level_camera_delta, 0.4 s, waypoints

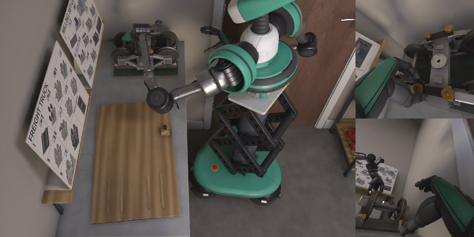R 133 1209 1428, -98 15 -12, -17 -95 25, 96, tips 15 -12 123, 21 106 124, 4 106 125, -13 107 122, -28 104 102. L -210 1152 1304, 0 100 0, 59 0 -81, 33, tips 15 -21 125, 24 -69 125, 6 -69 126, -10 -41 64, -22 -39 58. Base. Camera 1299, -1 79 61, 100 1 0

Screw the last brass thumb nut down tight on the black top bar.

R500500500t500500500i500500500m500500500r500500500l500500500 L477500509500500500495t500494499i500500500r500500501l501500501 B500500500
